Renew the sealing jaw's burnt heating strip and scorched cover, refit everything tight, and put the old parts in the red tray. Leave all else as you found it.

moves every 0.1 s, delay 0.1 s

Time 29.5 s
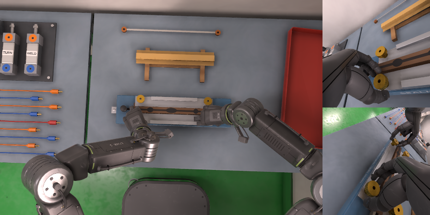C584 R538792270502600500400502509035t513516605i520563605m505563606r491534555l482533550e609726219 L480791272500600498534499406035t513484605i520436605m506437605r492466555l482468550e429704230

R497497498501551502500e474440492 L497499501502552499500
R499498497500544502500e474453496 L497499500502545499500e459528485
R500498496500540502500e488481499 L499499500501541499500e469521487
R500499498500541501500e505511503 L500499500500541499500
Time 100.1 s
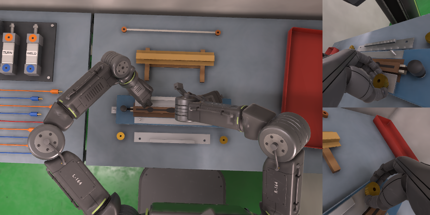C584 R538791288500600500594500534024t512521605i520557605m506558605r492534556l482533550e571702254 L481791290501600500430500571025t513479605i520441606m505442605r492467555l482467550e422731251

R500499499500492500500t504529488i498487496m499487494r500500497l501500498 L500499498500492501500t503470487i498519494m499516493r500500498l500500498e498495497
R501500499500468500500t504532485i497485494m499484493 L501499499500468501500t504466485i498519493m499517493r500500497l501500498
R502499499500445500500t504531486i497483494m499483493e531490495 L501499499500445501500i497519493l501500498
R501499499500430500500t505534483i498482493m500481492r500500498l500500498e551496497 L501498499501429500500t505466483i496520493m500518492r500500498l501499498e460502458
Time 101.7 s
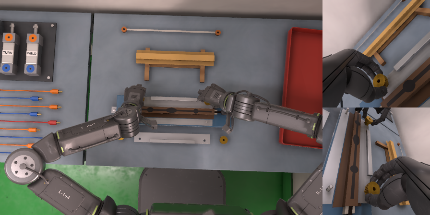C584 R538791288502600500412502548021t513523604i520555605m505556605r492535547l482535543e619715248 L480791289500600499493499400020t513477604i520444606m505444605r491465547l482465543e409731236

R500499500499440502500t501528489i499488497 L502499500500440500500i498512496e560445540
R500499500499431501500t500529488i498487496m500488496 L500500500500432501500t501481493e581430537
R499499499499424502500m500488495 L499499500500425502500t502481494e596428530
R499499499498426502500t499520493i498490497m500492497e457525529 L499499499500427502500t502487497i499508498m500506498e595439519
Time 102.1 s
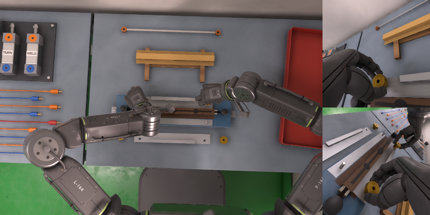C584 R538791288503600501402503482020t515524604i520556605m505556605r491536547l482536542e621731252 L481791289502600499557498418020t512477604i520444605m505444605r492464547l482465543e425716248

R499499499498447502500t499505499i500497499m500497499 L499498499501447502500t501496500i500502500m500502500e572459509
Rt501499500i501500500m500499500 L499498499501470501500t500500499i500499500m500499500e544476502
R498500498499489501500t501498500i500501500m500500499 Lt500501500i499498500m500498500
R499500498500496500500t500498500m500501499 Li499498500m500498500
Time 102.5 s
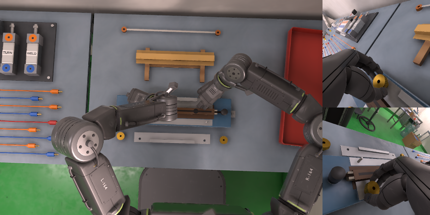C584 R538791288500600500426500433023t515522604i521557605m505557605r491536547l482536542e610738260 L481791290500600500592500461024t512479604i521443606m505443605r492464547l482465543e450700253

hold
hold
Le504498500
R499499499t497503500i499497500m500499501r501498509l501497508 Lt500496500i500504500m500503500r500502509l500502507
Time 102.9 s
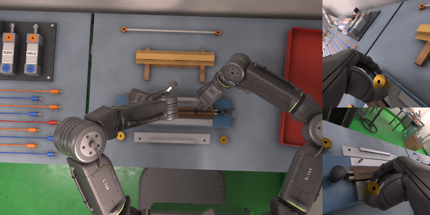C584 R538791288500600500427500431025t515520604i520558605m505558604r491536547l482536542e610738260 L481791290500600500593500463026t512480604i520442606m505442605r492464547l482465543e452699252

Rt497504500m500497501 Lt501488497i499507498m500505498r500502508
Rt498500500i500499500 Lt503470488i498516495m500514494r500501505l500501504
Rt500512497i499494499m500496499r500500502l500500501 Lt506457475i497523490m499521489r500500498l501499498
Rt503530488i498485495m499489494r500500498l500500498 Lt506460477m499519491l501499498
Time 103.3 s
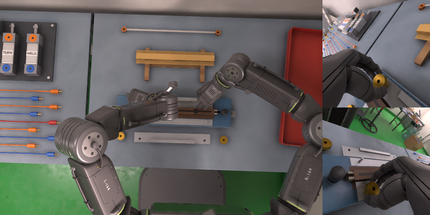C584 R538791288500600500427500431024t513521605i520557606m505557605r492534555l482532550e609738260 L481791289500600500593500463020t513477604i520444605m505444604r492466554l482467549e453698252

Rt503532487i498484495m499487494 Lt505462479l501499498
Rt503527489i498485495m500488495r500500497l501500498 Lt502465482i498522492m505515493r500500498l500500498
Rl501500498 Lt500468484i499521492m504514493r500500498l500500498
Rt502524491m500489496r500500498 Lt499472488i499516495m503512495r500500498l500500498e504498499
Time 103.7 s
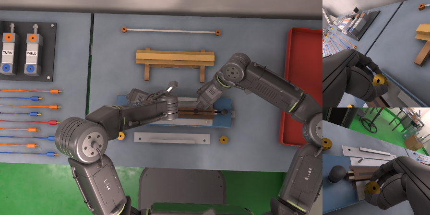C584 R538791288500600500427500431020t514524604i520556605m505556604r492534553l483533548e609738260 L481791289500600500593500463019t515476604i519443605m502445604r492466551l482466546e453698252

R500496499t502522492i498487496m500490496r500500498l500500498 L500497500t497478491i499513496m502509496r500500498
R500494499t501520493i498489496m500492497r499500498l500500498 L499495500t498484494i498510497m502507497l500499498e507493496
Rt501517495i498490497m500493498r499500498 L499495499t498488497i498507498m501505498r500499498
Rt501515495i498491497m500494498r500500498l500501498 Lt500490498i498506499m501505499
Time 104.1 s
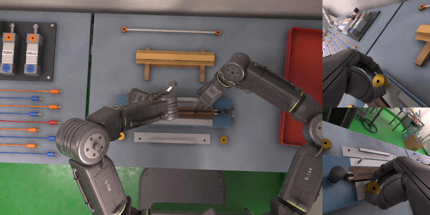C584 R538790288500600500427500431020t514523604i520556605m505556605r492534550l483533545e610738260 L481790290500600500593500463020t510477604i521445605m505443605r492466548l482466544e454697251

Rt501514496i499491498r500501498 L500498499t502486497i498507498m500507498
Rm500494498 Lt503482495i499508498m500509497r499499500l500499500
Rt501517495i499490497m500493497r500501499l500501499
Rt501518494r500501499 Lt503484495m500508497r499499500
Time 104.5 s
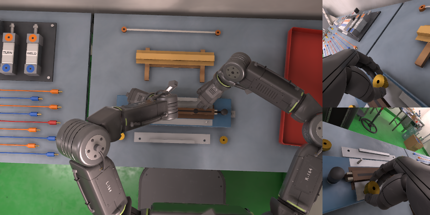C584 R538790288500600500427500431021t514523604i521556605m505556605r492534548l482534544e610737260 L481790290500600500593500463021t510477604i521445605m505443605r492465547l482465543e455696251

R500495498t501516496i498491498m500494498e497493501 L500495499t503485496i498507498
R500488498t501514496i498492498m500495498l500501500e497486500 L500488499t503486496m500507497
R501483500500504500500t501512497i498493498m500496499r500501499e501482497 L498483500500504500500t503487496
R503481502500510500500t501511497e505483495 L496481502500512500500i498506498m500506498
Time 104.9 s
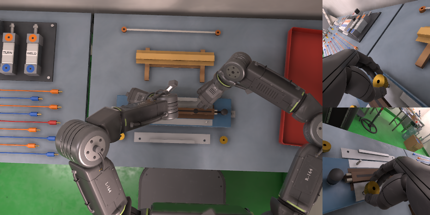C584 R538788288500600500427500431021t514523604i520556605m505557605r492535547l482535543e609735260 L481788290500600500593500463021t511477604i520444605m505443605r491464547l482465543e454695250

R508485505500522500500t501510497i499493498m500496499 L493485505500525500500
R512491508500534500500 L489491509500540500500t501488497
R516496511500544500500t502512497 L486496512500551500500e438518483
R518499513500550500500t502513497m500495498 L484499514500558500500e416542481
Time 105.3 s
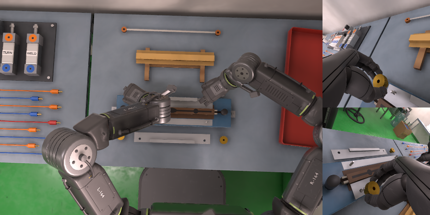C584 R541784290500600500412500453022t514522604i520556605m505557605r492536547l482535543e614731257 L478783292500600499577500437021t512477604i520444605m505443605r491464547l482465543e448693245

R518500514500553500500i499492498 L483501515501561499500e405565476
R518501514500553501500 L481502515501562499500e410578469
R518505513500553501500 L480506515502561499500e426580466
R519513513500553501500e510476482 L479513515502561500500e445574468
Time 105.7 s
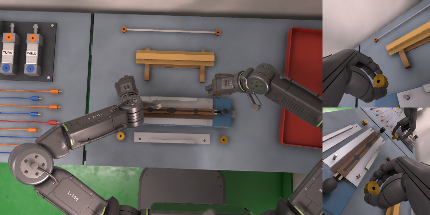C584 R547784295501600500400501510021t515523605i521556605m505556605r492536547l482535543e624726249 L473784297501600498520498402021t512477604i520444605m505443605r491464547l482465543e420709238

R519521513500551500500e503479489 L479521515502559500500e463561474
R518526512500549501500e500490496 L480527515502557499500e479547484
R514531510501541501500e501507502 L483532514502548499500
R510535507501531501500e504525506 L488536511502536498500
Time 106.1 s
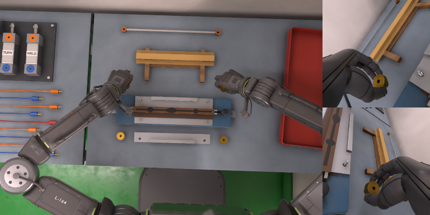C584 R553791300500600499422501563021t515523605i521556605m505556605r492536547l482535543e626719244 L467791302499600498455498411021t512477604i520444605m505443605r491464547l482465543e406730229

R507534504501519500500e505532507 L493534507502522499500
R504527502t501512497i498493498m500496499e504529506 L497527503t501489497m500505498
R502517500t500506499i499497500m500498500e501520505 L499517500t501495499i500503499m500502499
R501508500t500499500i501500500m500501500 Lt500501500i500499500m501500500
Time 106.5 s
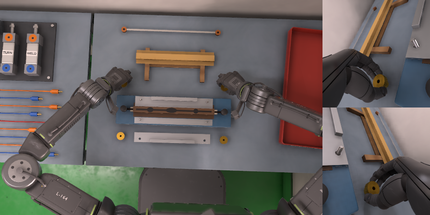C584 R555802301500600500437500578021t515523605i520557605m505557605r492536547l482535543e628727246 L465802304500600500434500425021t512477604i520444605m505443605r491464547l482465543e405736230

Ri501501500 Lm500499500
Rt500498500i500501500m500502500 Lt500501500i499498500m500498500
Rt500498500i499502500m500502500 Lt500502500i500498500m500497500
Rt500497500i500503500m500503500 Lt500503500i500497500m500496500
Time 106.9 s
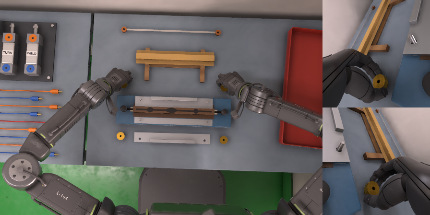C584 R555803301500600500438500578026t515520605i521558606m505558605r492536547l482535543e628730246 L464803304500600500433500425025t512480604i520442605m505441605r491464547l482465543e405737231

Rt499494500i500506500m500505500r500500501l500500502 Lt500506500i500495500m500495500r500501503l500500502
Rt499495500r500498505l500498504 Ll501502504
Rt499497500r500499504l500499503 Li500497500r501502504l500501503
Rt499499500r500497504l501499504 Lr500501505l501502504
